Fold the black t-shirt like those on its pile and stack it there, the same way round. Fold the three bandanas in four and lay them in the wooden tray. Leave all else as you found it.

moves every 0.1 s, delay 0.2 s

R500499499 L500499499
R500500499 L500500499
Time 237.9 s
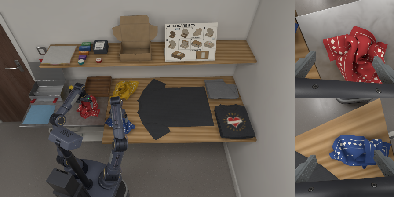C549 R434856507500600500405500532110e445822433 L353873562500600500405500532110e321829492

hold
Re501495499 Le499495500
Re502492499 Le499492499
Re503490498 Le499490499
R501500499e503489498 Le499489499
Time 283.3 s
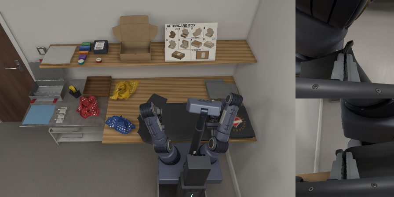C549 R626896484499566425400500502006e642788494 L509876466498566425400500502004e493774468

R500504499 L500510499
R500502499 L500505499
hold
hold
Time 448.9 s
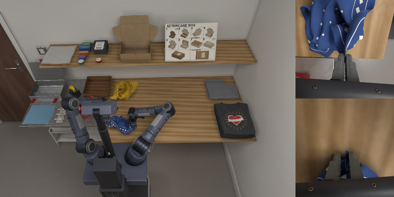C549 R459911526499600505515505401013e531826507 L407880525500600500494500400002e365771482

R499502501
R500502501
R500501501
hold
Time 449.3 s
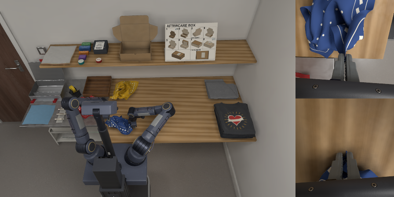C549 R459911526499600505515505401007e531826507 L407880525500600500494500400002e366771482

hold
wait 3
R503497499500501500500 L500498499
R506492499499501500500 L500496500500499500500
R510485500498502500495 L500494500
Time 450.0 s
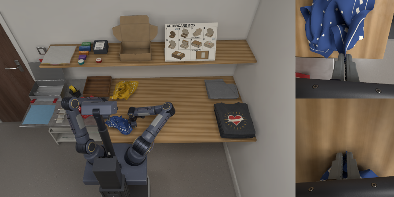C549 R459911527499600505515505401007e531826507 L407880525500600500494500400002e365771482

R513477500498503500500 L500492501500498500500
R516470500498504499500e511482484 L500489501501498500500
R518465501498505499500e512480481 L500486502501498499500e494498495
R514471501e509483483 L500488502502498499500e494499495
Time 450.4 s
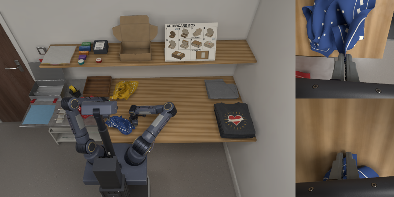C549 R463905527499600503512503401005e534821503 L407878525500600500496500400002e365770481

R506485500500501500500e505492491 L499494501501499500500
hold
hold
R500499499
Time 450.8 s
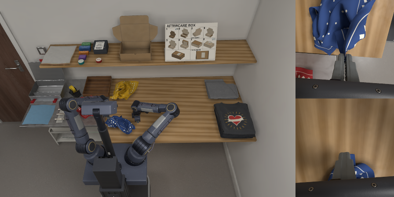C549 R469894527500600501508501400000e538815496 L407874526501600501498501400002e363769479

hold
R500499499500500500510
R498501498500500500507
R495502497501500500511
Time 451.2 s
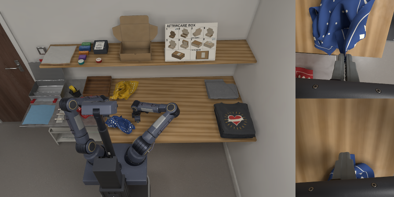C549 R469894527500600501508501400000e538815496 L407874526500600501498501400002e363769479

R491505495
R488507493501500500523
R486510492501501500500
R485514492502501500530
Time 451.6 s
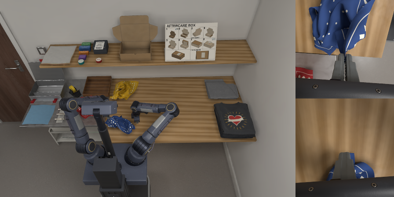C549 R467895527500600502508502400000e537815498 L407874526500600501498501400002e363769479

R487517493502500500500
R490518495502500500500e494512511
R493517498e495515510
R495516499
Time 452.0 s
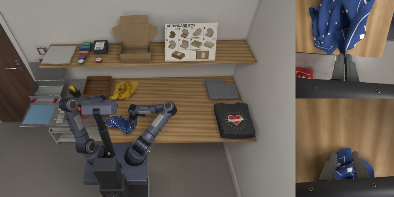C549 R461901524500600504507504400030e533817502 L407874526500600501498501400002e363769479

R497514499
R498510499
R499505499
hold
